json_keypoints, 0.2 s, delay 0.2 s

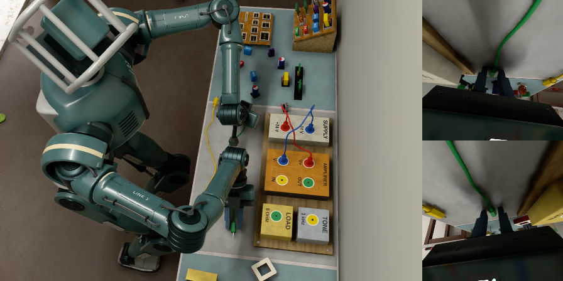R 423 -216 817, 3 -60 -80, 100 6 -1, 24. L 439 170 817, 24 56 -80, -92 40 0, 24. Base. Camera 482 -697 2070, -11 51 -85, 99 12 -5
{"right": {"points": [419.2, -143.5, 913.1, 401.1, -217.1, 817.5, 444.7, -214.4, 817.1]}, "left": {"points": [410.9, 103.4, 912.1, 419.2, 178.9, 816.6, 459.4, 161.6, 816.5]}, "base": [0.0, 0.0, 0.000]}

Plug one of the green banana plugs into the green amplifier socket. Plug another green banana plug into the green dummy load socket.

{"right": {"points": [419.4, -143.7, 907.5, 401.3, -217.2, 811.8, 444.9, -214.5, 811.5]}, "left": {"points": [410.9, 103.6, 907.2, 419.2, 178.9, 811.6, 459.4, 161.6, 811.5]}}
